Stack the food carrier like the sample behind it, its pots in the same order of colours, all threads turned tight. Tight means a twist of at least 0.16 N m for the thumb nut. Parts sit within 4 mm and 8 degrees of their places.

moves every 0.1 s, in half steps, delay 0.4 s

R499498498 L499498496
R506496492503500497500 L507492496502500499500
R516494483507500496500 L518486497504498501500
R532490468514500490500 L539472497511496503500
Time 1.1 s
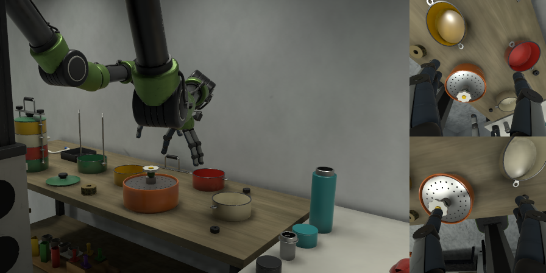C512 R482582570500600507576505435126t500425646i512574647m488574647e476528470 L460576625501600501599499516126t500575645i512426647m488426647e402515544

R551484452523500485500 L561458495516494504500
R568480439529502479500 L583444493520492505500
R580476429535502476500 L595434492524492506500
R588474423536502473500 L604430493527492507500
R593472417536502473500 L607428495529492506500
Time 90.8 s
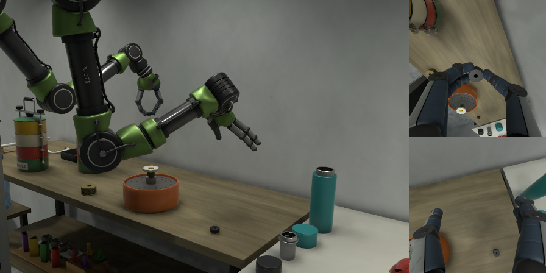C512 R524569567547574548571500430126t500425646i512574647m488574647e436561500 L443562669501600500595499533017t500516646i512485646m488481647e375543604

L380440534501486502500
L380440534501486502500
L380442534500486500500
L378446535500486500500
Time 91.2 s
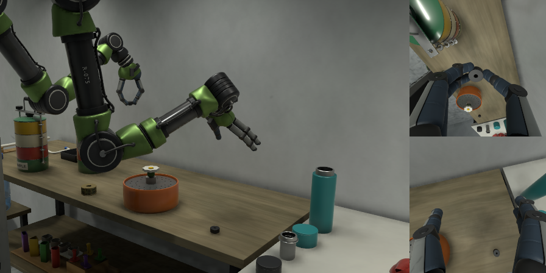C512 R524569567547574548571500430126t500425646i512574647m488574647e436561500 L423553675501600500592499540017t500516646i512485646m488481647e367545607

L378450535500486500500
L375460536499486503500
L375472536499484503500
L377500535499484503500
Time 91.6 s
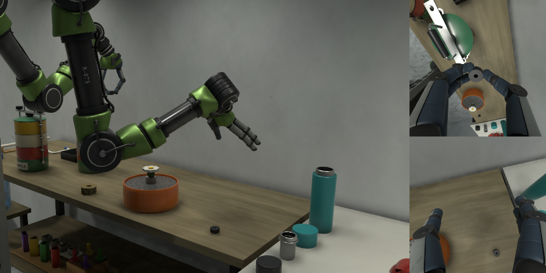C512 R524569567547574548571500430126t500425646i512574647m488574647e436561500 L404544680501600500588499548017t500516646i512485646m488481647e361544612

L386528532500486500500
L412562522500490500500
L441582513
L470578507
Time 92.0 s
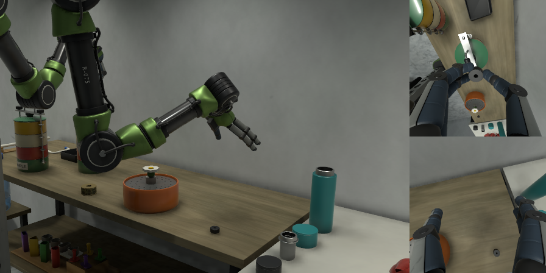C512 R524569567547574548571500430126t500425646i512574647m488574647e436561500 L383538687501600500584500555017t500516646i512485646m488481647e353542617

L488558502
L497534499i500506498
hold
L499506498
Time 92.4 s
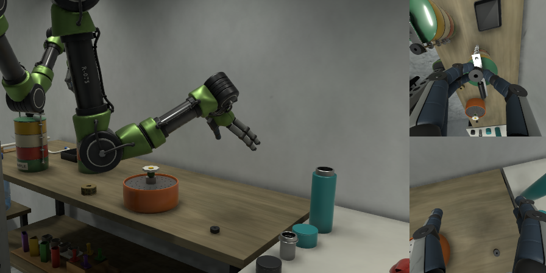C512 R524568567547574548571500430126t500425646i512574647m488574647e436561500 L369547691501600499580500559017t500516646i512485646m488481647e345545615

hold
hold
hold
hold
